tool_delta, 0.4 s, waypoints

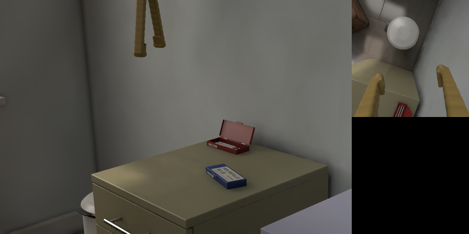R -98 263 1900, 0 100 7, 41 -6 91, 122. Camera 555, -1 25 97, 100 5 0

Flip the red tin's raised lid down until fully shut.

R365460518495498522500
